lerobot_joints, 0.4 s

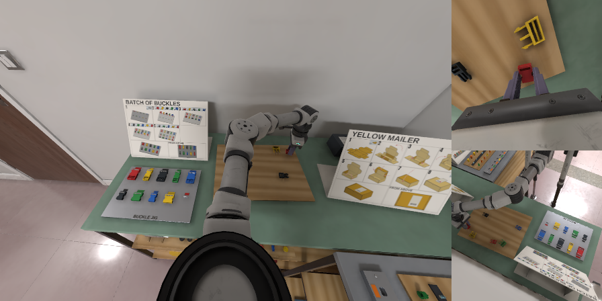R joints 3 92 101 60 84 82 -138, 791 -356 43, 1 1 -100, 96 -27 0, 25. Torso joints 634. Base. Camera 250 -2 626, 69 -1 -73, -2 -100 0
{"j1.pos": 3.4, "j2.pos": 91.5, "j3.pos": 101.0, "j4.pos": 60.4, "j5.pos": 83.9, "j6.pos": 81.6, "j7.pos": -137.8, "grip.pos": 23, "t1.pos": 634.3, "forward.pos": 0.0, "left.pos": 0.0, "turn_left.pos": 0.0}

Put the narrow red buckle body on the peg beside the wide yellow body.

{"j1.pos": -13.8, "j2.pos": 95.8, "j3.pos": 99.6, "j4.pos": 85.0, "j5.pos": 83.6, "j6.pos": 81.4, "j7.pos": -131.6, "grip.pos": 0, "t1.pos": 634.3, "forward.pos": 0.0, "left.pos": 0.1, "turn_left.pos": 0.0}
